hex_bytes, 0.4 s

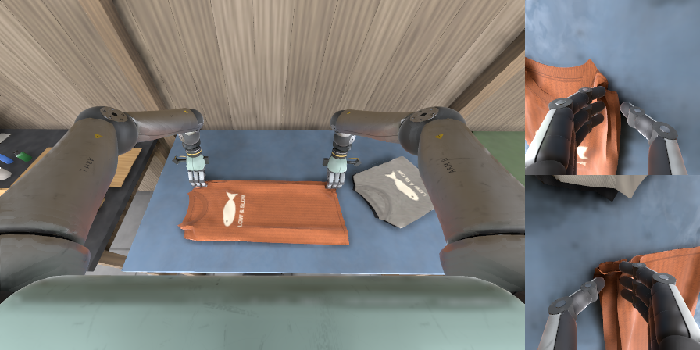R 317 690 432, 1 95 -31, -2 -31 -95, 21, tips 0 -20 145, 23 18 147, 0 18 147, -23 19 147. L -285 690 443, -1 95 -30, 0 30 95, 23, tips 0 21 145, 23 -19 147, 0 -19 147, -23 -19 147. Base. Head 0 55. Camera 1540, 0 82 57, 100 0 0

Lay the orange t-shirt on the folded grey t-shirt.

8087C57C487F7FF7FFBA18007EA7F78008128028008148018008197F47FC82D7CD7A2801802B898008127F48007E67F48007F18038007E57F3800800800800800
